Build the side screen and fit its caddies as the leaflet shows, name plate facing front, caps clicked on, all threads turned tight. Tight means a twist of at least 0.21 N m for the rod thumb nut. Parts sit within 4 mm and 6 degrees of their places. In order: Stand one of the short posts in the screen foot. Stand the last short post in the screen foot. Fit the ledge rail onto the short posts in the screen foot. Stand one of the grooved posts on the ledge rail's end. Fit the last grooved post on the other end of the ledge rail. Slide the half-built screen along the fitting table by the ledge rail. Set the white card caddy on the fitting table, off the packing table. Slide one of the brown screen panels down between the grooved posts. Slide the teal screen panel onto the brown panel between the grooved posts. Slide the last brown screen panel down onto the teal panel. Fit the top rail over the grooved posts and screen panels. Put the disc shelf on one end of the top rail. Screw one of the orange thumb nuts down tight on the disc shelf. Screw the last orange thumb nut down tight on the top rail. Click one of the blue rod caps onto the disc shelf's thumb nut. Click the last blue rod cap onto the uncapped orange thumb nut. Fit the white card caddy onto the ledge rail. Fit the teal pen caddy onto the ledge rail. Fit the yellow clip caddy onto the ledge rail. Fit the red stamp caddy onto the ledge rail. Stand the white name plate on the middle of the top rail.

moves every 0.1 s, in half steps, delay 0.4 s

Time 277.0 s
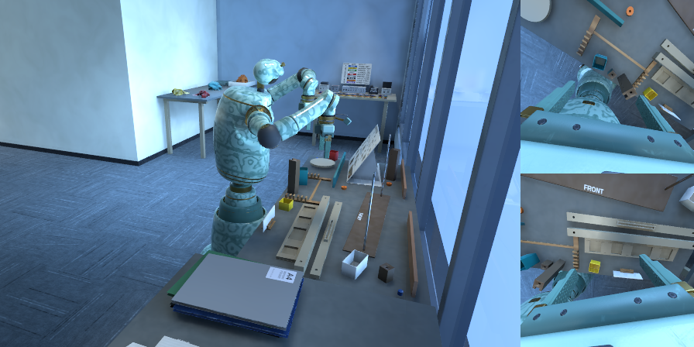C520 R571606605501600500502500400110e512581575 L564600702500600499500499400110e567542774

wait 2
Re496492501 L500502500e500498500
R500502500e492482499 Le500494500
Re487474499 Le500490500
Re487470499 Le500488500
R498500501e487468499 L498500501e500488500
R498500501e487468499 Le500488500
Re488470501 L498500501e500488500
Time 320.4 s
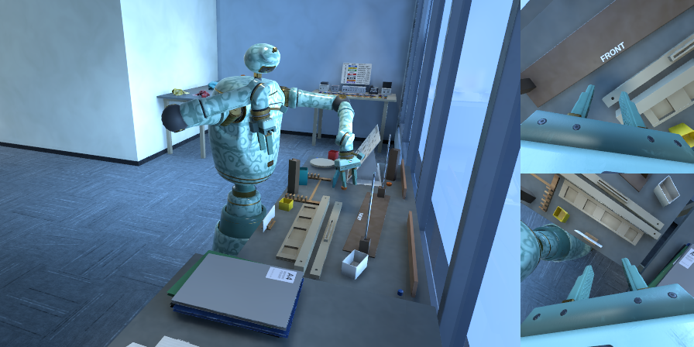C520 R510591558518598508544500410052e432558542 L607650624513598485405508471046e606569699

L472492476510514507500
L481494484506508505500
hold
L499498498
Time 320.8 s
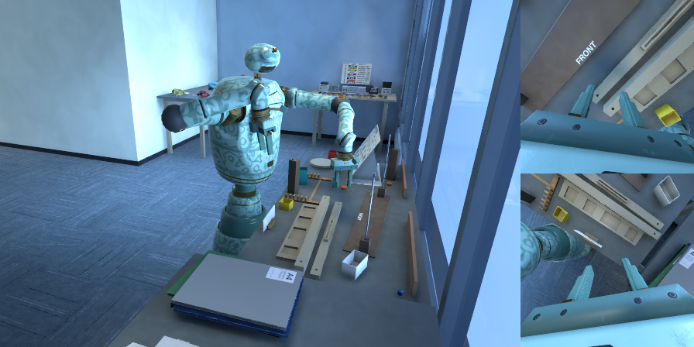C520 R510591558518598508544500410052e432558542 L598647615503600496401502487046e603569687

hold
hold
B500500499
B500500491
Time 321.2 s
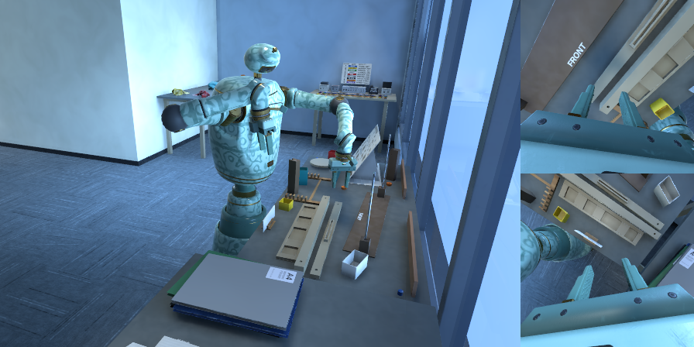C520 R510591558518598509544500410052e432558542 L594647612500600500400500492046e600569681

B501500477
B501500461
B501499447
B501499437
B501499431
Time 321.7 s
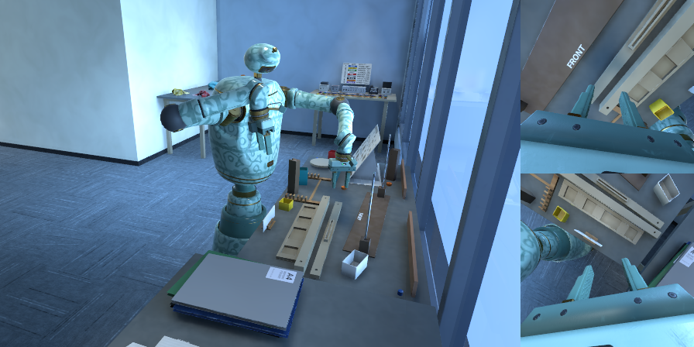C520 R507591558518598508542500409052e428558544 L593647609500600500400500495046e600569677

B501499430
B501499434
B500499442
B500499454
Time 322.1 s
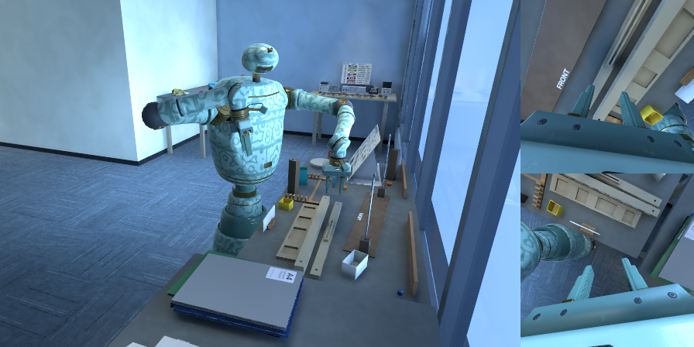C520 R486591555519598505525500403052e407558555 L580647590500600500401500513046e600569656

B501499468
B501500485
hold
hold
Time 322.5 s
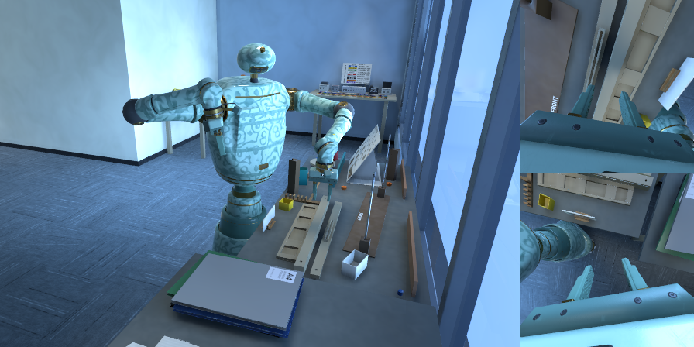C520 R468591556520598502509500400052e391558567 L566647576500600500404500528046e596569640

hold
hold
hold
hold
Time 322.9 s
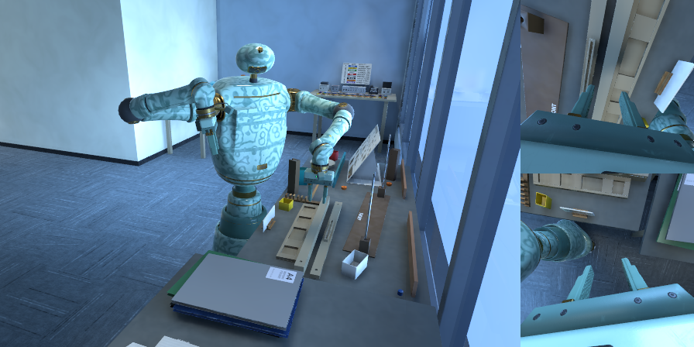C520 R464591556520598501505500400052e385558572 L562647573500600500405500532046e594569633

hold
hold
L500512500
L500526500
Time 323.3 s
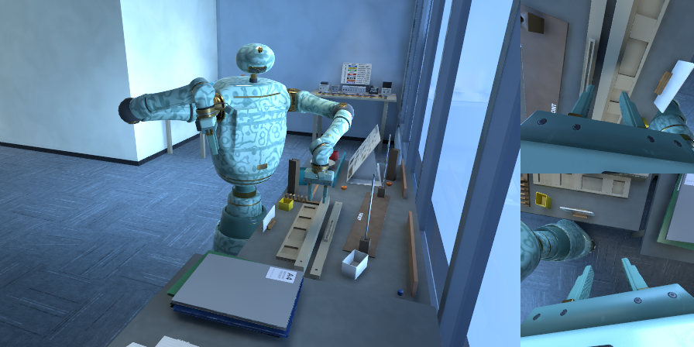C520 R463591556520598501506500400052e385558572 L562647573500600500405500532046e594569633

L500548503
L501566502
L498576501498500501500
L500576500
L501568502
